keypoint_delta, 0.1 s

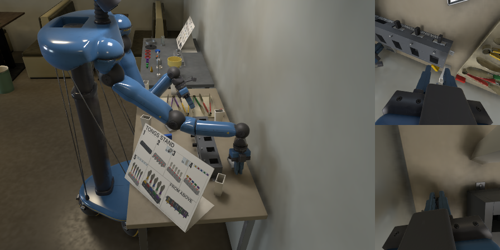R 293 950 942, 4 97 -22, -98 1 -17, 11. L 60 832 1366, 51 83 -22, -6 29 96, 33. Base. Camera 992, 2 58 81, 100 -4 0

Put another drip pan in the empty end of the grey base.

R499496500490500498511500501 L500500500 B500500500
